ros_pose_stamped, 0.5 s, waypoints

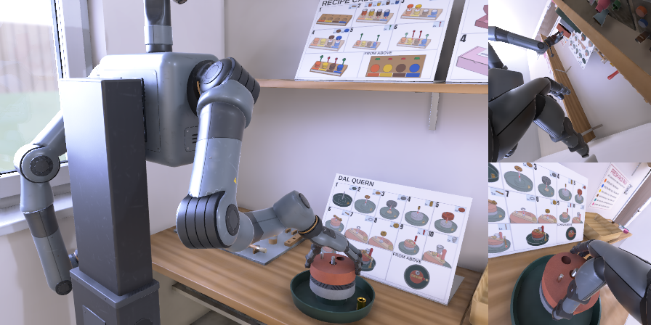R 343 -320 105, 22 14 -97, 63 -78 3, 96, tips 14 -13 121, 30 114 119, 6 117 121, -18 111 118. L 91 265 114, 88 34 32, -28 93 -22, 96, tips 17 13 122, 29 -106 123, 6 -107 125, -18 -107 121. Base. Camera -547 -792 614, 73 64 -23, 66 -75 0
right_pose: {position: {x: 0.3431, y: -0.3204, z: 0.1055}, orientation: {x: -0.935, y: -0.331, z: -0.128, w: 0.027}}
right_gripper: {position: 0.0960}
right_thumb: {thumb_x: 0.0135, thumb_y: -0.0129, thumb_z: 0.1206}
right_index: {index_x: 0.0300, index_y: 0.1142, index_z: 0.1193}
right_middle: {middle_x: 0.0056, middle_y: 0.1168, middle_z: 0.1207}
right_ring: {ring_x: -0.0184, ring_y: 0.1108, ring_z: 0.1181}
left_pose: {position: {x: 0.0913, y: 0.2651, z: 0.1137}, orientation: {x: -0.172, y: 0.557, z: 0.055, w: 0.811}}
left_gripper: {position: 0.0960}
left_thumb: {thumb_x: 0.0168, thumb_y: 0.0126, thumb_z: 0.1220}
left_index: {index_x: 0.0291, index_y: -0.1060, index_z: 0.1235}
left_middle: {middle_x: 0.0056, middle_y: -0.1069, middle_z: 0.1246}
left_ring: {ring_x: -0.0180, ring_y: -0.1070, ring_z: 0.1210}
base: {forward: 0.0000, left: 0.0000, turn_left: 0.000}

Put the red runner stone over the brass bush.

right_pose: {position: {x: 0.3428, y: -0.3204, z: 0.0960}, orientation: {x: -0.934, y: -0.332, z: -0.128, w: 0.023}}
right_thumb: {thumb_x: 0.0144, thumb_y: 0.0234, thumb_z: 0.1253}
right_index: {index_x: 0.0289, index_y: 0.1033, index_z: 0.1237}
right_middle: {middle_x: 0.0056, middle_y: 0.1020, middle_z: 0.1232}
right_ring: {ring_x: -0.0174, ring_y: 0.0951, ring_z: 0.1218}
left_pose: {position: {x: 0.0910, y: 0.2655, z: 0.1136}, orientation: {x: -0.172, y: 0.557, z: 0.054, w: 0.811}}
left_index: {index_x: 0.0291, index_y: -0.1059, index_z: 0.1235}
